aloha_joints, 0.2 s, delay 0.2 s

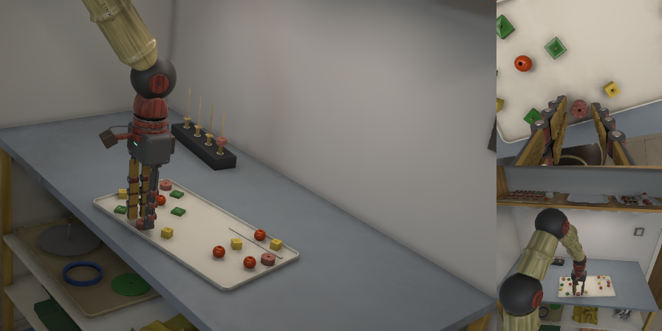R joints 4 15 28 102 1 34 -10, 542 -31 33, 0 1 -100, 11 -99 -1, 36. Torso joints 29. Base. Camera 134 -1196 691, 43 81 -40, 90 -42 12
[0.065, 0.263, 0.492, 1.789, 0.013, 0.594, -0.181, 0.27, 0.029, 0.000, 0.000, 0.000]

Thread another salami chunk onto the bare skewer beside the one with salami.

[0.065, 0.263, 0.492, 1.789, 0.013, 0.594, -0.181, 0.09, 0.029, 0.000, 0.000, 0.000]
